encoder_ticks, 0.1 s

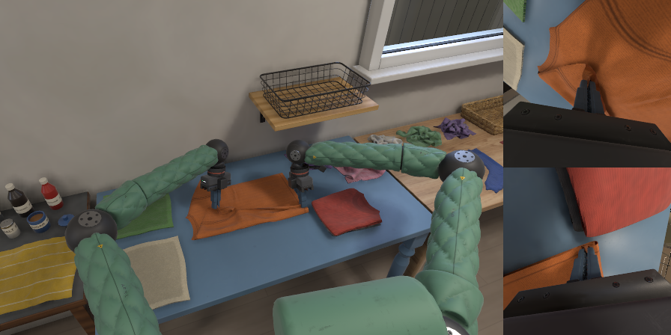R joints 107 54 -111 104 -67 94 -40, 705 -317 808, -35 2 -93, -93 6 35, 4. L joints 99 17 -102 78 111 -103 85, 817 -6 820, -34 20 -92, 37 -87 -32, 3. Torso joints 452. Base. Camera -35 186 1714, 72 -29 -64, -38 -93 -1
3264,2657,781,3226,1289,3113,1596,4,3176,2239,887,2933,3316,881,3018,3,452,0,0,2048

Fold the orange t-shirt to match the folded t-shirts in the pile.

3260,2654,781,3221,1294,3116,1592,2,3166,2235,886,2923,3318,877,3011,1,452,0,0,2048
